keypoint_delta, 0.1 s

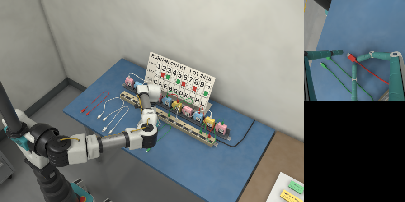R -109 1525 1079, -23 93 -29, 58 37 73, 37, tips 0 -45 183, 13 7 168, -13 7 167. Base. Camera 2300, -3 75 66, 100 4 0

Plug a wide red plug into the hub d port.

R498506499498499498503503504t500496502i500500500m500500500
